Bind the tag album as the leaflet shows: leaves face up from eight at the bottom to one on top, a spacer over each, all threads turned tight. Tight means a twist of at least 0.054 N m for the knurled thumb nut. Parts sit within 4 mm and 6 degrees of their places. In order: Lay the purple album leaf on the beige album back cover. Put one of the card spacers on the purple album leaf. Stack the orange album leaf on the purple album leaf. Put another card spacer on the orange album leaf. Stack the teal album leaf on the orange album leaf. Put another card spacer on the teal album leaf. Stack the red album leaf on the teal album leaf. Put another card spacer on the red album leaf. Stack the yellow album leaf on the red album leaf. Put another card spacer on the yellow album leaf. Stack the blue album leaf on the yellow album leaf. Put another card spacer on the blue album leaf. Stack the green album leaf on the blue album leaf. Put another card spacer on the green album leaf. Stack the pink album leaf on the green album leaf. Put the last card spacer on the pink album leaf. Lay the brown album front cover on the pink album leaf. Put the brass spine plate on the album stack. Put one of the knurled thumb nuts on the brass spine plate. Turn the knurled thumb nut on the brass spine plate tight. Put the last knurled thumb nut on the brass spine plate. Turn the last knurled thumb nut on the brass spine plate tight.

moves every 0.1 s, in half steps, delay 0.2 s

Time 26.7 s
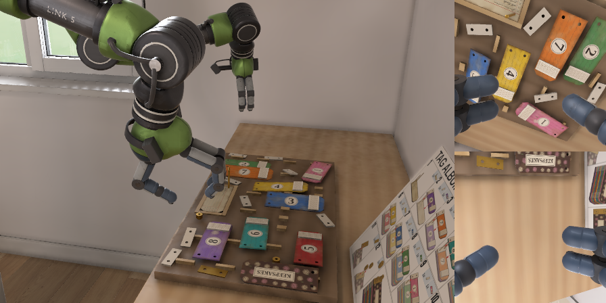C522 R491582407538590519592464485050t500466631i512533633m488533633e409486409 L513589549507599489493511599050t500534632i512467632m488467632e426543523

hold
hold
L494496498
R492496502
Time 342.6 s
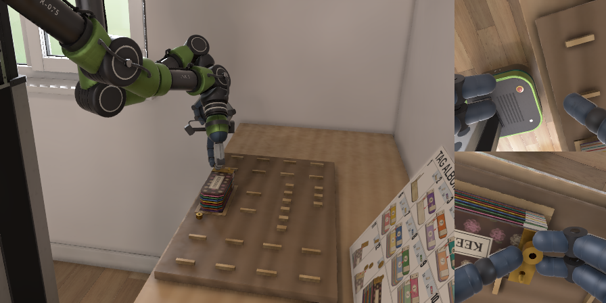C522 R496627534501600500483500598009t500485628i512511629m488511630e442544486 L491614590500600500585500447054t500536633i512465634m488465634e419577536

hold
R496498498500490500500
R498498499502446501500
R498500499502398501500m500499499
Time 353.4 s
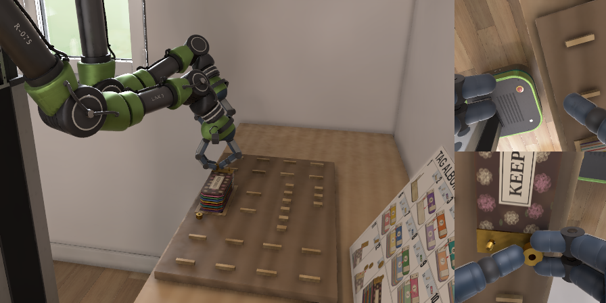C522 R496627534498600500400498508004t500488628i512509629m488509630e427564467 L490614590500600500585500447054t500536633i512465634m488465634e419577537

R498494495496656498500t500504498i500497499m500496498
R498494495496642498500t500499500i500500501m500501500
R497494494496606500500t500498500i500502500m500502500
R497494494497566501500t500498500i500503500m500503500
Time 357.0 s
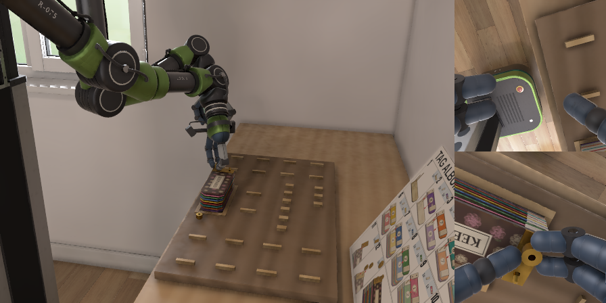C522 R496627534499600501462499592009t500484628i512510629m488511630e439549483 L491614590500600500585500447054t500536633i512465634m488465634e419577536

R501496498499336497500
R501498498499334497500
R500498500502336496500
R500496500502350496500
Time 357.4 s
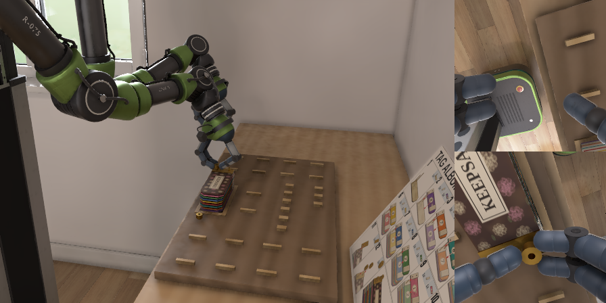C522 R496627534498600500407498536010t500485628i512511629m488513630e430561471 L490614590500600500585500447054t500536633i512465634m488465634e419577536

R500496500505374496500
R501496503505416496500
hold
hold
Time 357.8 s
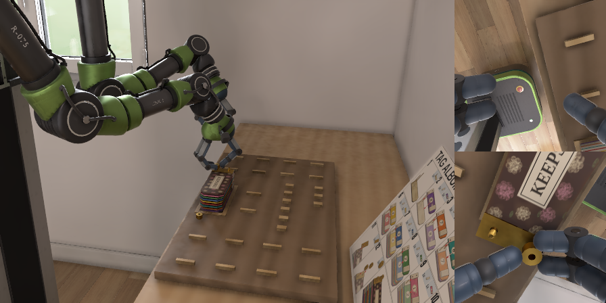C522 R496627535499600498410498456010t500485628i512511629m488513630e425567461 L491614590500600500585500447054t500536633i512465634m488465634e419577536

R498498499
R499498497500498500500
hold
hold
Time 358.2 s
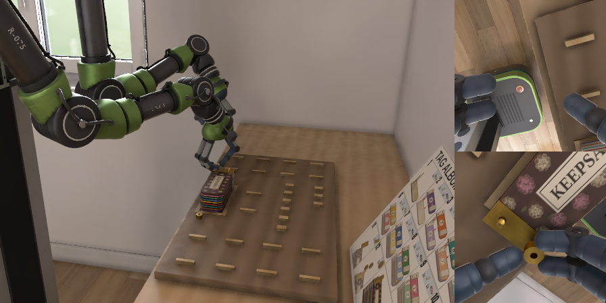C522 R496627535500600500420500440010t500485628i512512630m488513630e425568459 L490614590500600500585500447054t500536633i512465634m488465634e419577537

hold
R498500499500504500500t500503502i500501501m500501501
R498500499500508500500
R498500499500520500500t500504501
R496500498500530500500t500500499m500499500
R496500498500542500500t500504497i500496498m500495498
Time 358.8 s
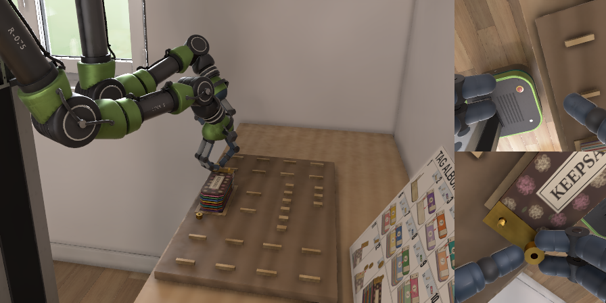C522 R496627535500600500420500441009t500487629i512512630m488514631e425568459 L491614590500600500585500447054t500536633i512465634m488465634e419577537

R496500498500548500500t500509494i500492496m500491496
R499498497500554500500t500512492i500490495m500490495
R499496497501554498500i500492496
R499496497501556498500t500511493i500492496m500491495
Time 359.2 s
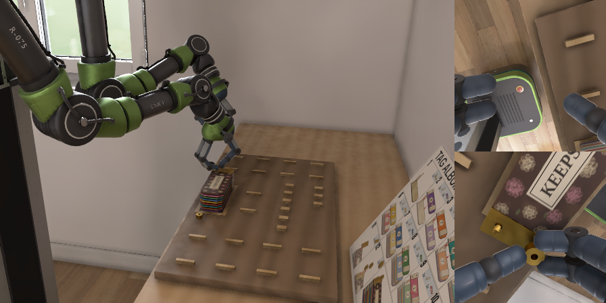C522 R496627535500600500410499457005t500489628i512511629m488511630e425568461 L491614590500600500585500447054t500536633i512465634m488465634e419577536

R498496499501556498500
R498496499498556499500t500510494
R498496499498556499500m500490495
R499496497498556499500
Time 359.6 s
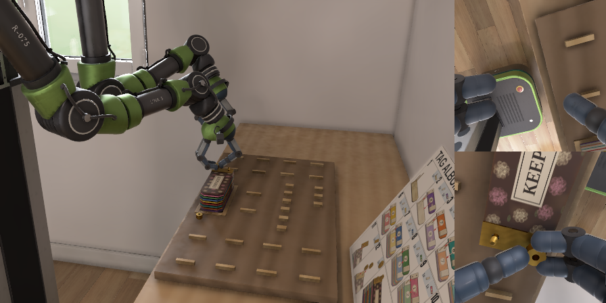C522 R496627534500600500401500485002t500491627i512509629m488511630e426566463 L491614590500600500585500447054t500536633i512465634m488465634e419577536

R499496497500554500500
R498496499500554500500
R496496498500552500500
R498496499499540497500
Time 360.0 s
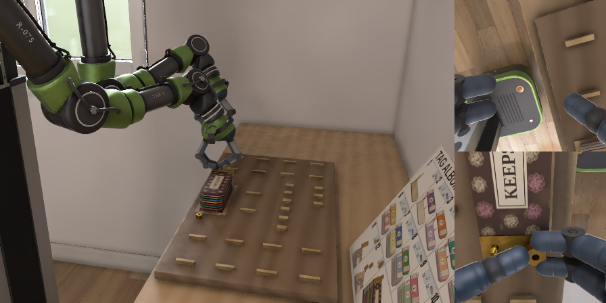C522 R496627534499600500401499515002t500491628i512509629m488511630e428564468 L491614590500600500585500447054t500536633i512465634m488465634e419577536

hold
R498496499
hold
hold
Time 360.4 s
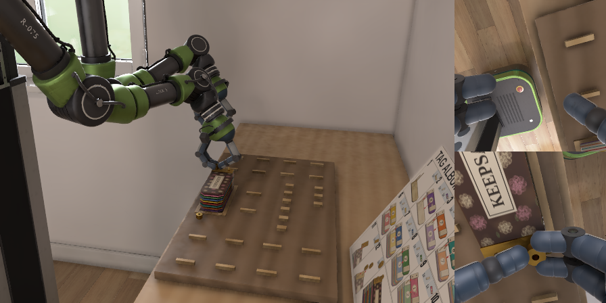C522 R496627534500600500407500537003t500491628i512509629m488511630e429561471 L491614590500600500585500447054t500536633i512465634m488465634e419577536

hold
R498496499500512500500
R498496499502522501500
R498496499500528500500
R496498498500528500500
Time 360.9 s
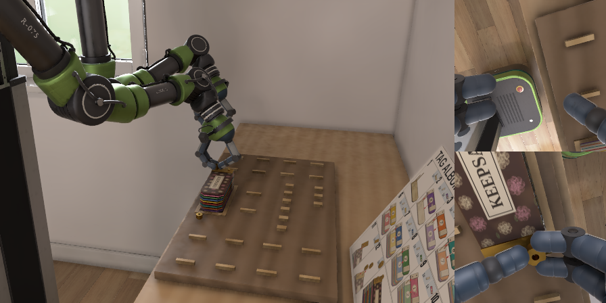C522 R496627534500600500408500539003t500490628i512509629m488511630e429561471 L491614590500600500585500447054t500536633i512465634m488465634e419577536

R496498498500522500500
hold
hold
hold
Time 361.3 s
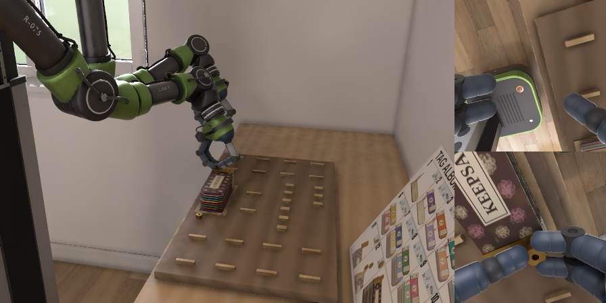C522 R496627534500600500415500552003t500490628i512509629m488511630e431559473 L491614590500600500585500447054t500536633i512465634m488465634e419577536

hold
R498496499500514500500
R498496499500532500500t500509495i500493497
R496498498500572500500m500491495
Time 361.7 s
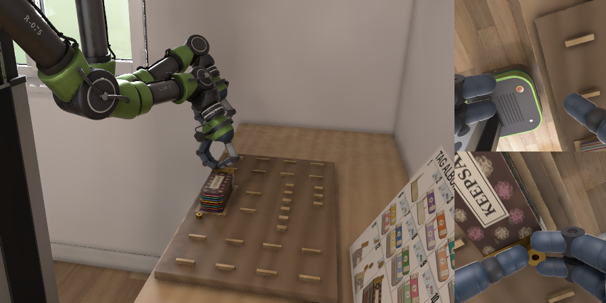C522 R496627534500600500416500554003t500490628i512509629m488511630e431559474 L491614590500600500585500447054t500536633i512465634m488465634e419577536

R496498498500610500500t500506497i500495498m500493496
R496498498498626499500t500502499i500499499m500497499
R497496496497614501500t500500499i500501500m500501500
R497496496497538501500t500499499i500503500m500502500
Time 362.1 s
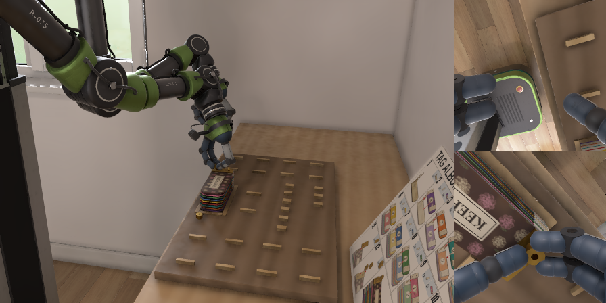C522 R496627534500600501442499582003t500490628i512509629m488511630e435555478 L490614590500600500585500447054t500536633i512465634m488465634e419577536

R499496497497454501500t500497499i500504500m500503500
R499498497500386500500i500505500
R499498497500352500500m500502500
R499498497499340497500m500501500
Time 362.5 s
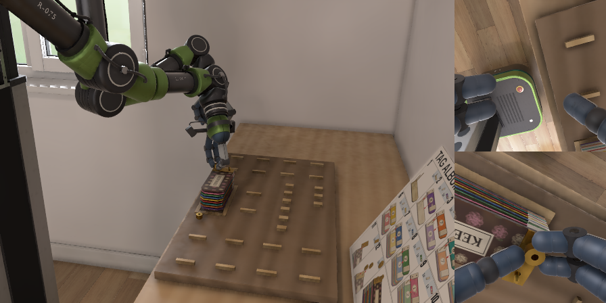C522 R496627534499600501457499590009t500487628i512511629m488514630e439548483 L491614590500600500585500447054t500536633i512465634m488465634e419577536

R499498497499336497500i500501500
R498498499500334496500
R500496500500336496500t500498502i500498502m500496500
R500496500503350495500i500497502m500495500
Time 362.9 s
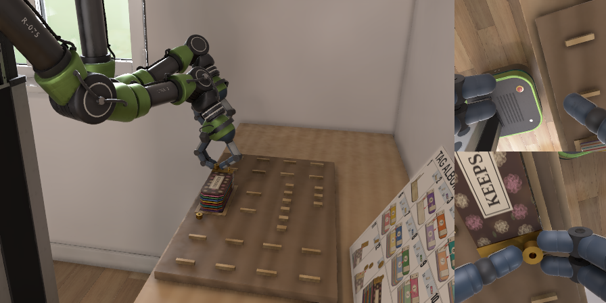C522 R496627535497600500404498528012t500486628i512514629m488515630e430561472 L490614590500600500585500447054t500536633i512465634m488465634e419577536

R500496500503378495500i500496501
R501498498504454497500i500495500m500495500
R501498498503536499500t500502499i500499499m500499499
R499498497503602499500t500506497i500497498m500497498
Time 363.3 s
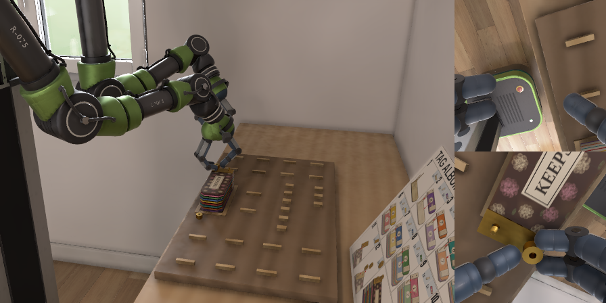C522 R496627535499600499412499453010t500484630i512512631m488511631e425567461 L491614590500600500585500447054t500536633i512465634m488465634e419577537

R499498497501640498500t500510494i500494496m500495496
R500498496499656497500t500510494i500493496m500493496
R500496496499664497500m500492496
R500494496497666496500
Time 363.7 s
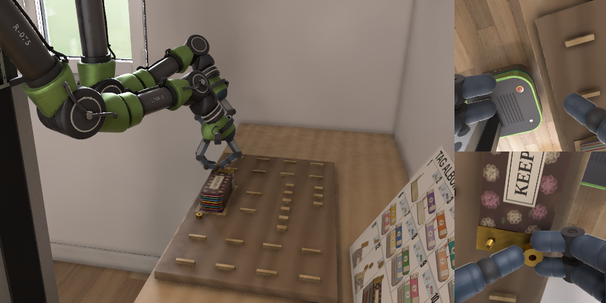C522 R496627534498600500400498499004t500488627i512508629m488510629e426566464 L491614590500600500585500447054t500536633i512465634m488465634e419577537

R498494495496668498500t500507497i500496498
R497494496496656498500t500503499i500499500m500497499
R498494495496638500500t500499500i500503501m500500499
R498494495496568500500t500497500i500506501m500500499
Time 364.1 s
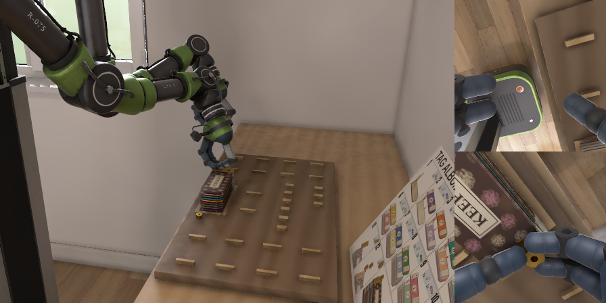C522 R496627534499600502435498576001t500489627i512504627m488510630e433556476 L490614590500600500585500447054t500536633i512465634m488465634e419577536

R500496496496480500500t500496500i500507502m500500499
R499498497497404501500
R498498499499360502500i500503501
R496496498498342499500
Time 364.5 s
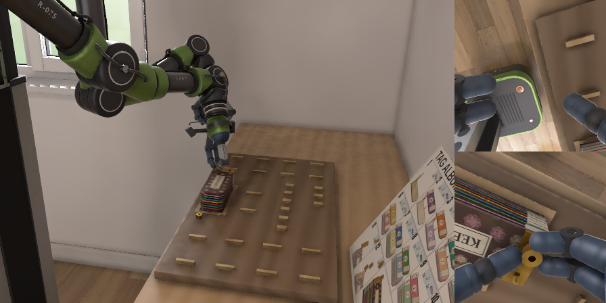C522 R496627534500600501461499592009t500485628i512509628m488513630e440547484 L491614590500600500585500447054t500536633i512465634m488465634e419577536

R499496497499336497500i500501500
R499496497500334496500
R501498498502334496500
R500496500502344496500t500501500
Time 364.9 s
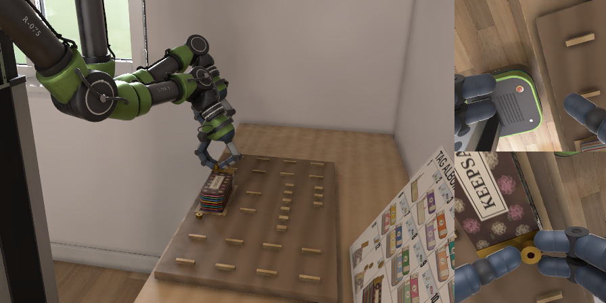C522 R496627535498600500406498534011t500484627i512512629m488513630e431560473 L490614590500600500585500447054t500536633i512465634m488465634e419577536

R500496500502362496500t500502500
R502496501505400496500
R502498501504440497500i500499500
R500498500
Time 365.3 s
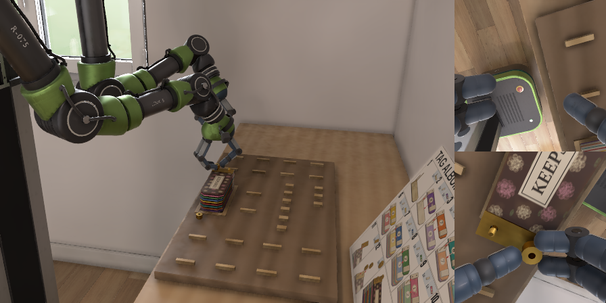C522 R496627535499600498411498455010t500485627i512512629m488513630e426567462 L491614590500600500585500447054t500536633i512465634m488465634e419577537

hold
hold
Ri500498499
Rt500499502i500501501m500499501
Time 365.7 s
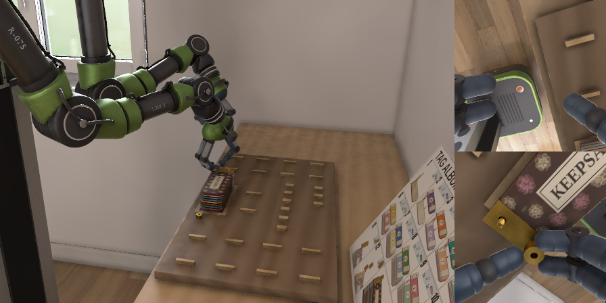C522 R496627535500600500420500440009t500486627i512512630m488513630e425568459 L490614590500600500585500447054t500536633i512465634m488465634e419577537

R498498499500502500500t500502502m500496501
R498500499500506500500t500503502
R498500499500516500500t500504501m500501500
R498500499501528498500t500501500m500499499
R499500497500540500500t500505496i500495498m500494497
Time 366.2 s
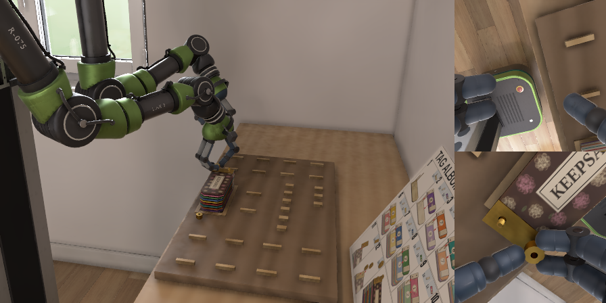C522 R496627535500600500419500441007t500488630i512513630m488511631e425568459 L491614590500600500585500447054t500536633i512465634m488465634e419577537

R497500496500548500500t500508493i500492496m500490495
R497498496500552500500
R499498497501554498500t500508495i500494497
R499496497501554498500m500494497
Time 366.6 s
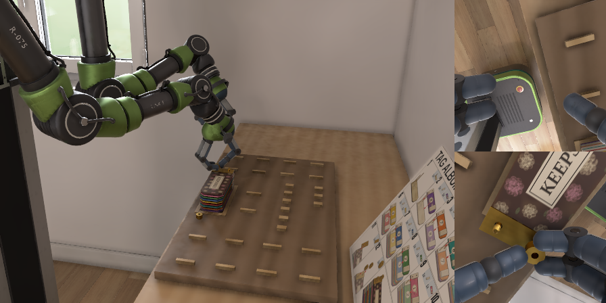C522 R496627535499600500409499458003t500490628i512511630m488509630e425568461 L491614590500600500585500447054t500536633i512465634m488465634e419577537

R499496497499556497500t500509495i500493497m500493497
R496498498500494500500t500510494m500492496
hold
Ri500494497m500491495
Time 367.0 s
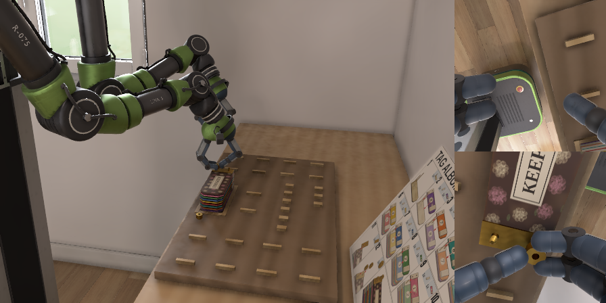C522 R496627535500600500401500485002t500490628i512509629m488509630e426566463 L491614590500600500585500447054t500536633i512465634m488465634e419577536

hold
hold
R498498499501510498500t500508495i500495497m500493496
R498498499501520498500t500507496m500493497
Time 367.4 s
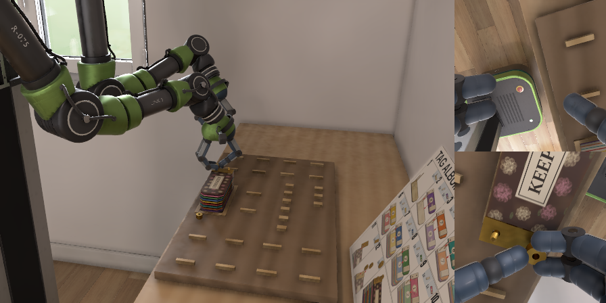C522 R496627535499600500404499473002t500490628i512509629m488509630e425567462 L491614590500600500585500447054t500536633i512465634m488465634e419577536

R498498499501528498500
R499498497501528498500
R498498499501522498500t500509495i500494497m500492496
R498498499498514499500t500510494i500493497m500491495
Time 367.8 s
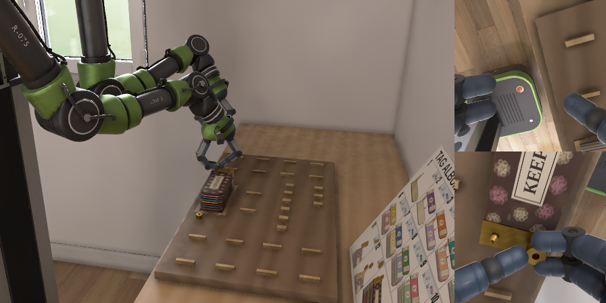C522 R496627535500600501402500482002t500490628i512509629m488509630e426567463 L490614590500600500585500447054t500536633i512465634m488465634e419577536

Rt500511493i500493496m500490494
hold
Rt500511493m500489494
hold
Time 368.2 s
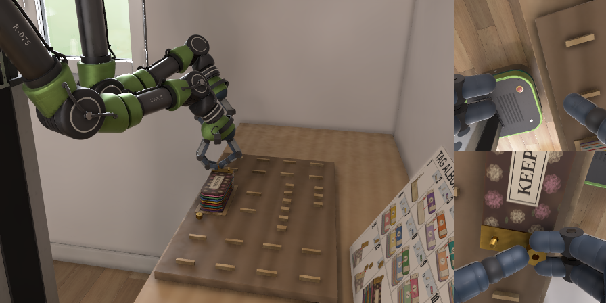C522 R496627535500600500401500490002t500490628i512508629m488510630e426566464 L491614590500600500585500447054t500536633i512465634m488465634e419577536

hold
R498498499500502500500t500506496i500497498m500494497
R498498499500506500500t500499500i500499500m500499500
Rt500498500i500501500m500501500
Rt500497500i500503500m500502500
R498498499501498498500t500497500i500504500m500503500
